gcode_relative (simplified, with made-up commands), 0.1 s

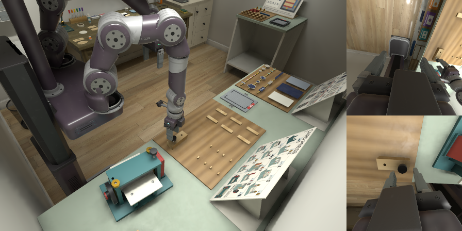R 287 -326 938, -1 0 -100, -97 -26 1, 48. L 413 -41 1147, 0 0 -100, 0 -100 0, 94. Base. Camera -198 -769 1679, 53 49 -69, 71 -70 5

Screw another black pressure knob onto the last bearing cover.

T1 G91 G1 X-0.5 Y-0.2 Z-10.1
